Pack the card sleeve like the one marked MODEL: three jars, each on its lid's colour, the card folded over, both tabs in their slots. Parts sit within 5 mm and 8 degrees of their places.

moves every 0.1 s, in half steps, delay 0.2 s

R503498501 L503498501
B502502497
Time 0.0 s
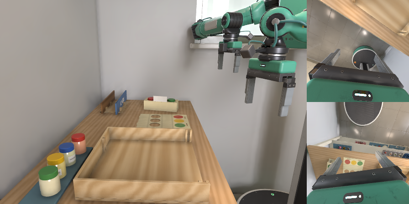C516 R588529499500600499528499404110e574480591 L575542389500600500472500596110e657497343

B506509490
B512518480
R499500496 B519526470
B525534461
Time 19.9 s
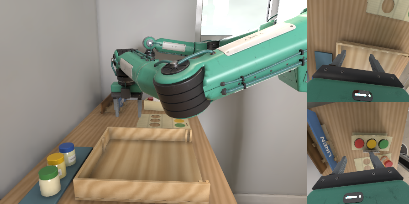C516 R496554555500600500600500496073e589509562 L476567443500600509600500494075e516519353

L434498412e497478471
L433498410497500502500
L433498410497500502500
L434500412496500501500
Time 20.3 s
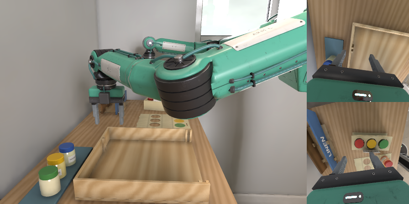C516 R496554555500600500600500496073e589509562 L459567422500600506600500494075e516514343

L434498412496500501500
L434498412496500501500
L435498414497500502500
L441500419497500502500
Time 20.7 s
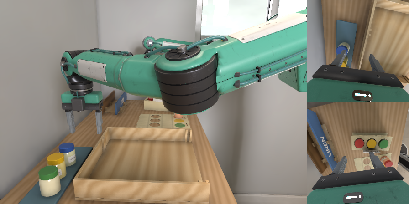C516 R496554555500600500600500496073e589509562 L446568405500600503600500494075e516512340

L448498429497500502500
L469498458
hold
hold
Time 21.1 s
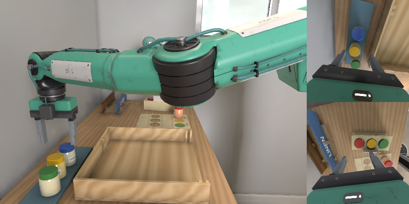C516 R496554555500600500600500496073e589509562 L432568388500600501600500494075e515509341

L504496499498498501500
hold
hold
hold
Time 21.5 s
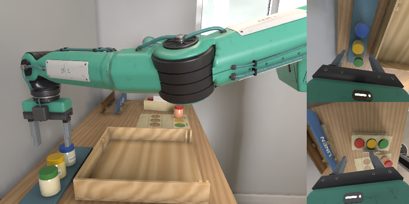C516 R496554555500600500600500496073e589509562 L431568386499600500600501495075e515508341

hold
L504498502
hold
L504498502
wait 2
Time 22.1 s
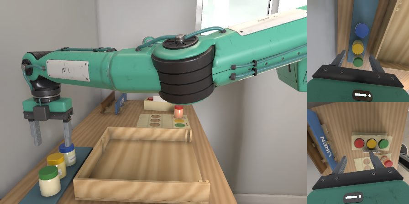C516 R496554555500600500600500496073e589509562 L431568387499600500600501495075e515508341

hold
L503518498
L503540498e498512518
L503554498e498516523
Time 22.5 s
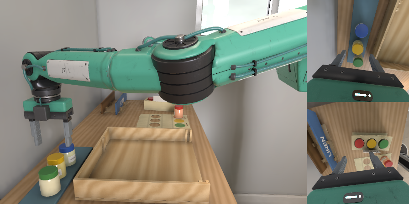C516 R496554555500600500600500496073e589509562 L431568387499600500600501495075e515508342

L502552499
L503546501500502500500
L503536501
L503524498500500500500
